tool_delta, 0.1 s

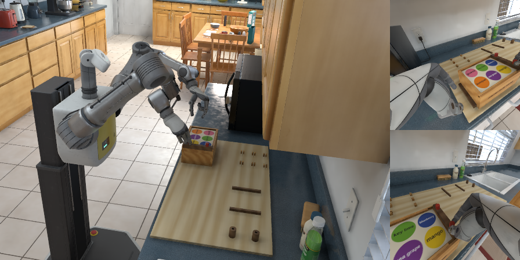R 15 782 1441, 42 89 18, 43 -1 -90, 1, tips 17 39 134, 17 63 136, 7 48 68, -11 47 60. L 57 768 1710, -13 91 -39, -95 0 33, 24, tips 14 -23 134, 16 -79 136, 7 -47 80, -11 -43 72. Base. Camera 907, 3 45 89, 100 -6 0

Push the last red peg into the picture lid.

R500500501500500500499t500500499i500501500m500500500r500500500 L500500500t500500500i500500499m499500500r500500500 B500500500
